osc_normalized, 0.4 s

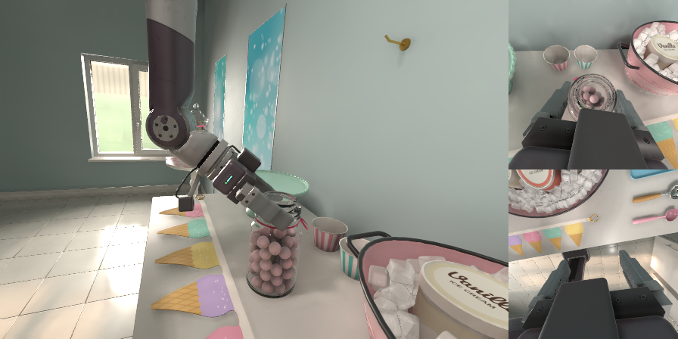R 389 -333 328, 0 0 -100, 0 -100 0, 94. L 512 114 150, 77 -25 -59, -30 -95 1, 81. Camera 331 -220 314, 35 90 -25, 94 -35 7

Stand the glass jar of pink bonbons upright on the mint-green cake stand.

[0.003, 0.001, -0.001, 0.000, 0.000, 0.000, -1.00, 0.005, 0.006, 0.321, 0.000, 0.000, 0.000, -0.52]
